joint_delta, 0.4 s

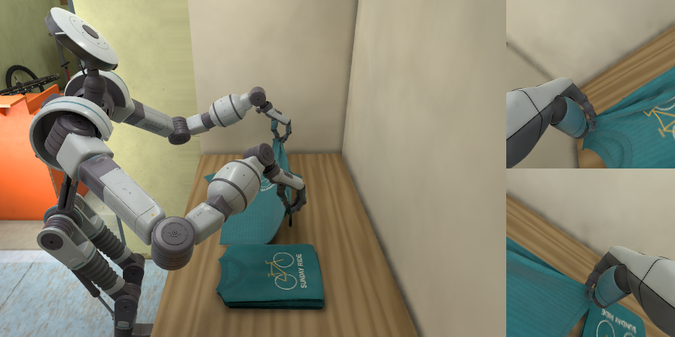R joints 75 45 -58 107 -144 83 -120, 762 -192 166, 0 0 -100, 99 -14 1, 0, tips 22 51 152, 29 70 154, 5 68 153. L joints 59 35 -13 84 40 -79 0, 847 416 165, 0 0 -100, -99 13 0, 0, tips 24 -52 151, 30 -72 154, 5 -66 153. Torso joints 498. Base. Camera 472 -1373 994, 11 87 -48, 99 -13 -1

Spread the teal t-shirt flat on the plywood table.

R514523512578528561526500t503525489i500481492m501492496 L477535528584528442529500t501478490i499520492m501505498 B500500500
